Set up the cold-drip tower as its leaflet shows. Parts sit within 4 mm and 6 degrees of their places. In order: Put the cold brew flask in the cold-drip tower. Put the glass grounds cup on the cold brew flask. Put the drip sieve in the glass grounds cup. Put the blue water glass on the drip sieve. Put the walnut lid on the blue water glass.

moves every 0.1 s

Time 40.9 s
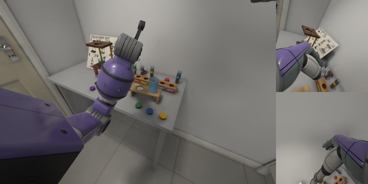C539 R539489308463513592591485539096t515488623i521606624m504606625r487607622e599515234 L497540385551548571581500442002t515467624i516445626m506455563r490457556e462582315

L447503516500498500500e466505494
L447506514
L446509513
L445510512500498500500
L447509512
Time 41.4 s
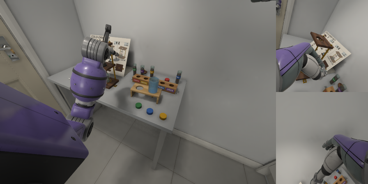C539 R539489308463513592591485539096t515488623i521606624m504606625r487607622e599515234 L469544393550547572582500443002t515467624i516445626m506455563r490457556e445585310

L446510513e474503486
L445510513
L446510512500498500500
L448510512
L451509512
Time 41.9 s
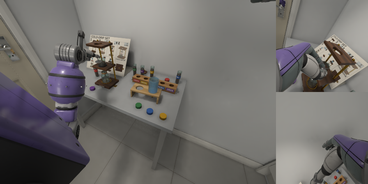C539 R539489308463513592591485539096t515488623i521606624m504606625r487607622e599516234 L441550399549547573583499444002t515467624i516445626m506455563r490457556e434586304

L457508510500499501500
L470505506
L484503503
L494501501
L499501501500499500500
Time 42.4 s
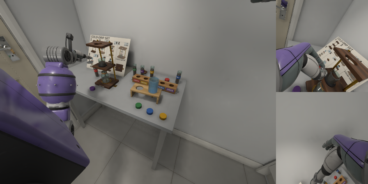C539 R539489308463513592591485539096t515488623i521606624m504606625r487607622e599516234 L429551402548548573584500445002t515467624i516445626m506455563r490457556e430586302

L500500500
hold
L502500504
L507500513501500500500
L511500521
